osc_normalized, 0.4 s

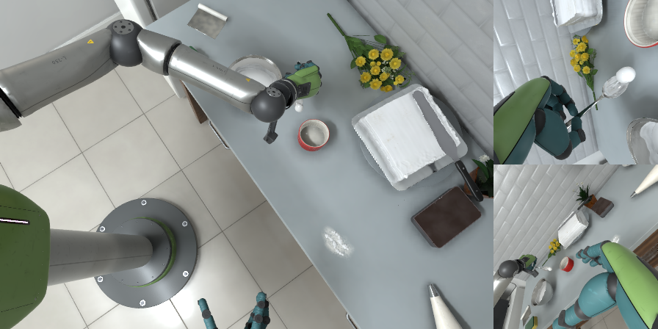R 502 -122 281, 0 99 -15, 97 -3 -23, 96, tips 15 -12 123, 21 106 124, 4 106 125, -13 107 122, -28 104 102. L 712 402 180, 0 80 -60, -99 8 11, 0, tips 18 -38 107, 19 -54 107, 7 -44 67, -11 -36 103, -21 -41 54. Camera 549 -17 969, 1 23 -97, 100 -9 -2

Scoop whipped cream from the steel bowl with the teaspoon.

[0.000, 0.000, 0.000, 0.000, 0.000, 0.000, -1.00, 0.000, 0.000, 0.000, 0.000, 0.000, 0.000, 0.000, 0.000, 0.000, 0.000, 0.000, 0.000, 0.000, 0.000, 0.000, -0.282, 0.307, 0.016, -0.038, 0.069, 0.062, 1.00, 0.000, 0.000, 0.000, 0.000, 0.000, 0.000, 0.000, 0.000, 0.000, 0.000, -0.035, 0.030, 0.000, 0.000, 0.000]
